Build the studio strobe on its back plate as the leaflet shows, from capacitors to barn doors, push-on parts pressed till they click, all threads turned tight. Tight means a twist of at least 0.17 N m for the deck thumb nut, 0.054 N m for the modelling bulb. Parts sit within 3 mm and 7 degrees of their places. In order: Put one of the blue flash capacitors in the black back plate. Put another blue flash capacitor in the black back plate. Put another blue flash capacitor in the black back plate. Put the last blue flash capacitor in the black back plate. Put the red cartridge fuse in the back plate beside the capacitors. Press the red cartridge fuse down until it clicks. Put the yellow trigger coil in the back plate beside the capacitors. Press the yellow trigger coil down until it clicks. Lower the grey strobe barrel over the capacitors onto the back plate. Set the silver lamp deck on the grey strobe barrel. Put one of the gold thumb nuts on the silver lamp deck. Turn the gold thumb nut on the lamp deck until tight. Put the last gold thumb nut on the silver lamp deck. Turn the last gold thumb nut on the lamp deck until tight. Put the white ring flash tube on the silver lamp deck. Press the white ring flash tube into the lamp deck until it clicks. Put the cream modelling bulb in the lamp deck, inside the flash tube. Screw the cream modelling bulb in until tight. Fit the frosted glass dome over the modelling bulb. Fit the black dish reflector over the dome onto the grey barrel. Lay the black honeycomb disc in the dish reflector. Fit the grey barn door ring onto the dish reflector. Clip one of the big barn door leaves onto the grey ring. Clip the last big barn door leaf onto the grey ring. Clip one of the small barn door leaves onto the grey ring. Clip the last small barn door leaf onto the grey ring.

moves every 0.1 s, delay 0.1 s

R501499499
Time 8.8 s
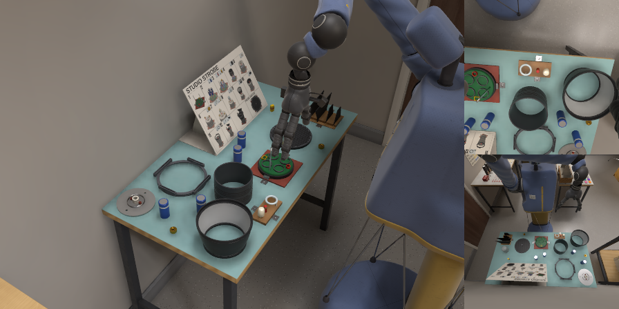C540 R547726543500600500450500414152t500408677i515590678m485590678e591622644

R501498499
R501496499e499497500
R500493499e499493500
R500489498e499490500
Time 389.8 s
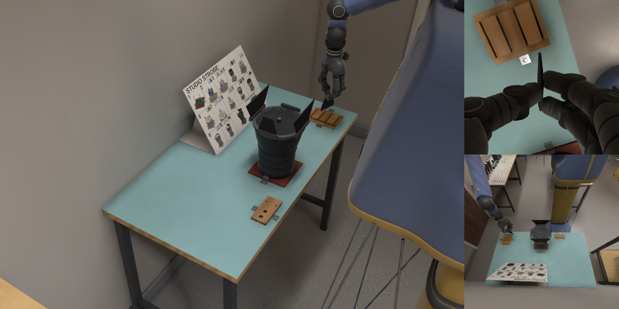C540 R597776675503600500553498415000t500490675i515509678m485509677e689637658

R462468464502528499500
R463469464501528498500
R463470465501528499500
R463470465502527499500
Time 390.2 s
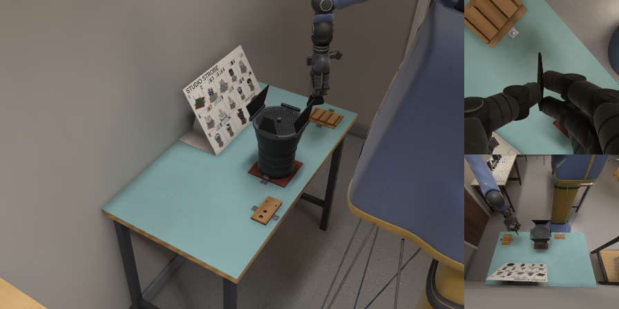C540 R581762660504600502513501401000t500490675i515509678m485509677e677634662

R463470465502527498500
R464470465501527497500
R467473468501524497500e453478507
R472477473501521498500e456469504
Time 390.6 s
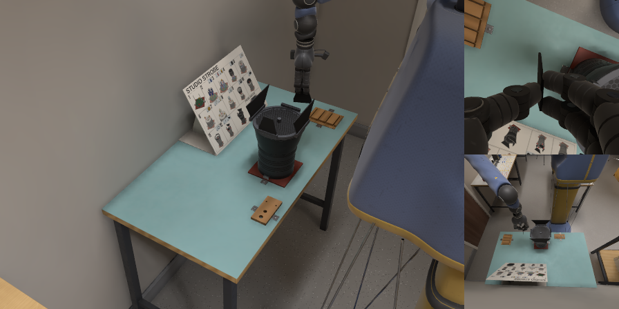C540 R565749645507600503471505404000t500490675i515509678m485509677e659632666

R479483480500516499500e467474501
R487491486500510499500e478482500
R495495493500505499500e488490500
hold
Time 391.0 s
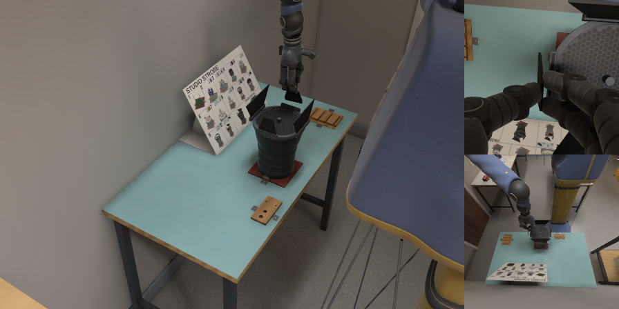C540 R556743637510600502450507414000t500490675i515509678m485509677e643620667

R500498499499500500500
hold
hold
R497500492499500501500
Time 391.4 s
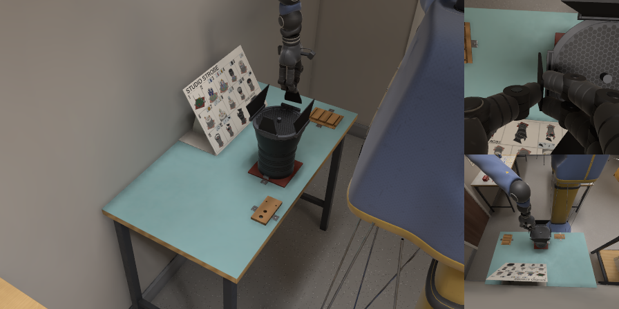C540 R555742636511599502448507415000t500490675i515509678m485509677e642619667

R495502488
R497501491500501501500
hold
hold
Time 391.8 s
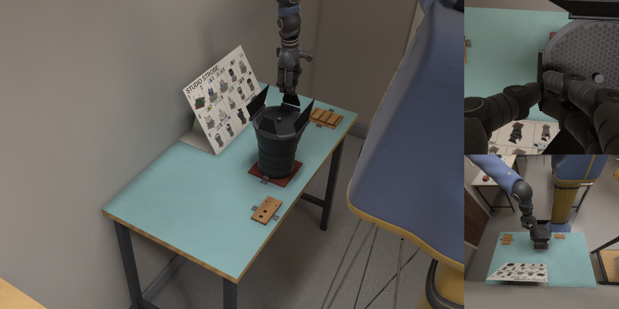C540 R554743633509600501447506415000t500490675i515509678m485509677e640620667

hold
hold
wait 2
R501499498
hold
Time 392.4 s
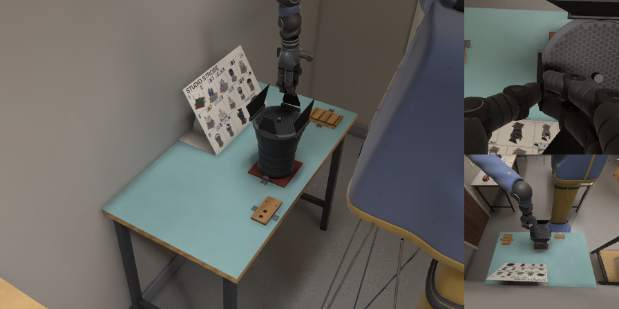C540 R554743633509600501447505415000t500490675i515509678m485509677e641620667

R501498498
hold
hold
R500500498
R499501498499499500500
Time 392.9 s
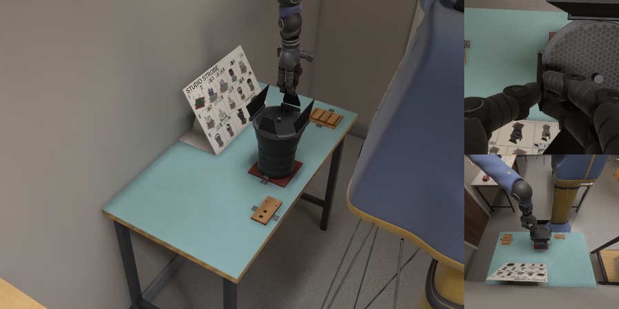C540 R554743633509600501447505415000t500490675i515509678m485509677e641620667

R499501498
R500500498500500500500
R501500499
R501500499
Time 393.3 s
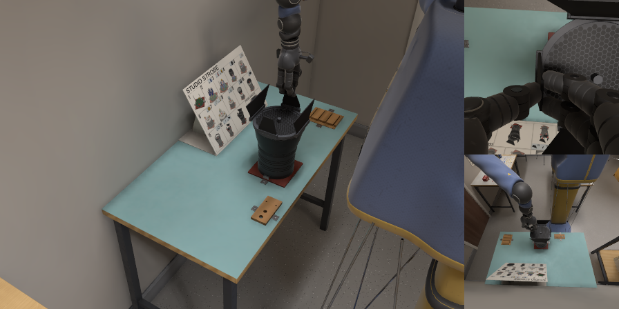C540 R554744633509600500448505415000t500490675i515509678m485509677e641620667

hold
R500499498
hold
hold
R500498498
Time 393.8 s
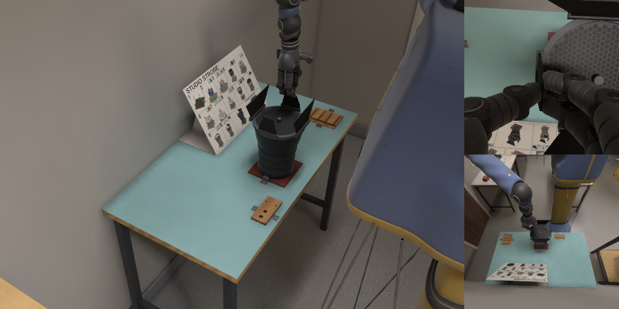C540 R554745633509600500448505415000t500490675i515509678m485509677e641621667

R500498497
R499499497
R498499497
R498499499
R499499501
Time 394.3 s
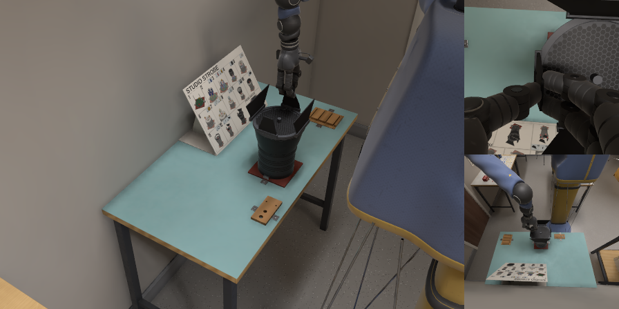C540 R553745632509600500448505415000t500490675i515509678m485509677e640621667

R501499501499500502500
R503499501498500505500
R506500500498500507500
R507500500498500508500
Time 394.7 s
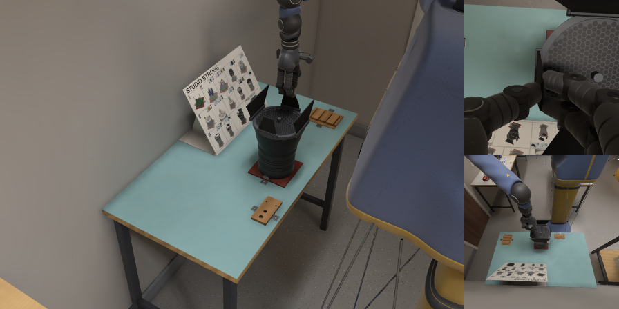C540 R553745633506600498447502415000t500490675i515509678m485509677e644622667

R504499499499500506500
hold
R499499498
hold
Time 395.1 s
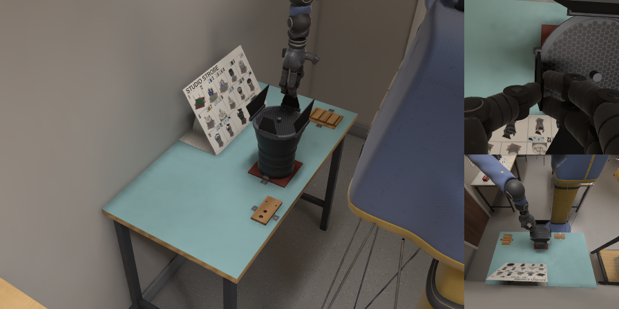C540 R555746634498600496448496415000t500490675i515509678m485509677e653624667

hold
R501501499499500501500t500527484m500477488
R502504499
R502505500498500501500
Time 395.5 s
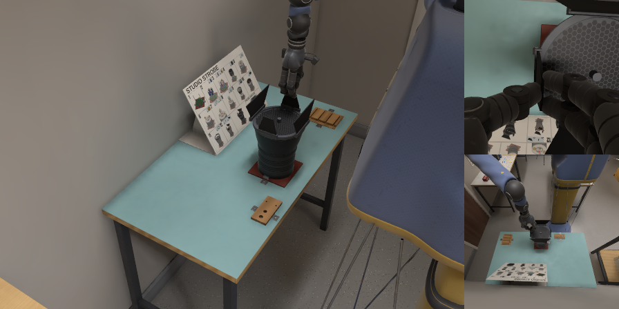C540 R555746633498600496448496415000t500490675i515509678m485509677e654624667

R501504500498500501500
R500503499499500501500
hold
hold
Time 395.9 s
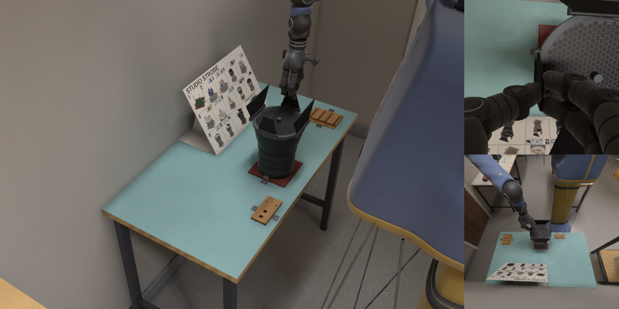C540 R555747634497600493448493415000t500490675i515509677m485509677e656625666

R501503499
hold
hold
R500503498
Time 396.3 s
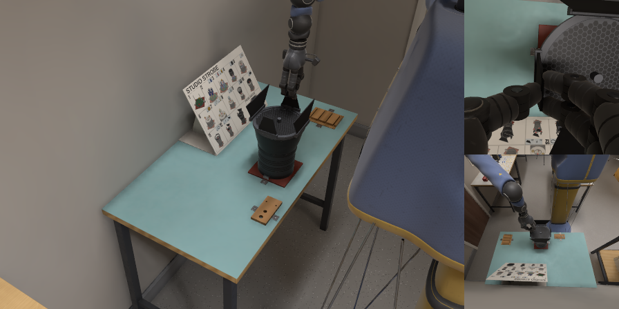C540 R555748634497600493448492415000t500490675i515509677m485509677e656625666

R500504498
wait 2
R500500498t500514494i500488495m500488495
R500497498t500501500i500499500m500499500
R500496498t500499500i500501500m500501500
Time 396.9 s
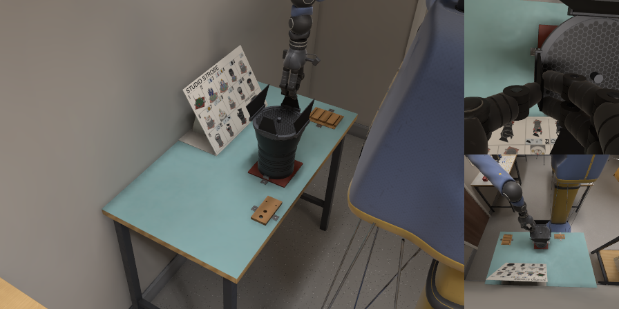C540 R555748634497600493448492415000t500490675i515508677m485509677e656625666

R500494498t500498500i500503500m500503500
R501485499t500497499i500504499m500504499e506493499
R504475503t500493499i500510500m500508500
R514475516501500499500t500483500i500517500m500516500
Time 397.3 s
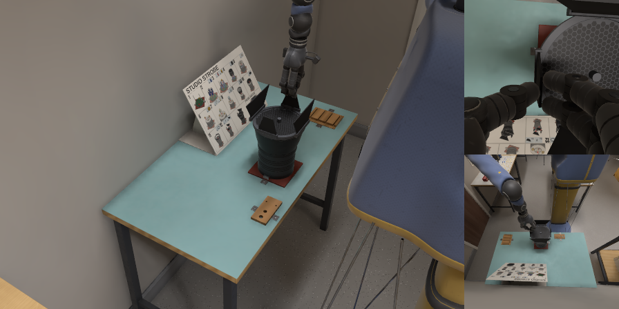C540 R555745634497600493448492415003t500486676i515511678m485512677e657624666

R525481529t500476501i500524501m500523501
R532489539502500499500t500478501i500522500m500522501
R534496543503500498500i500515500e535505492
R534499543m500508500e532505491
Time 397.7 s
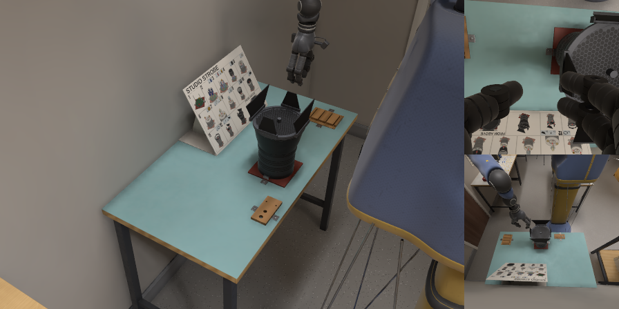C540 R565737646497600495448494415046t500465676i515533678m485532678e671624663

R533499542503500498500e531507491
R529498537e527508492
R525498531503500499500e520505492
R519499523e514504495
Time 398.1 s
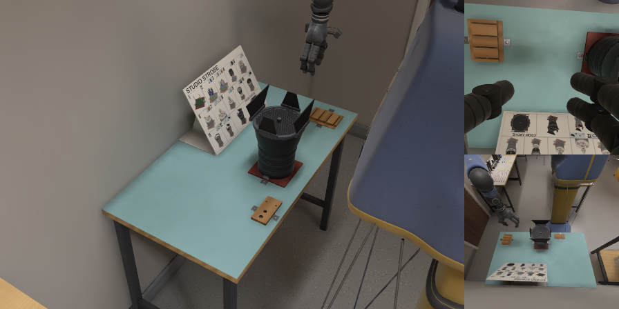C540 R579736666499600497448497415059t500459676i515540678m485540678e685627659

R512498515502500499500
R507499507
R502499501
hold
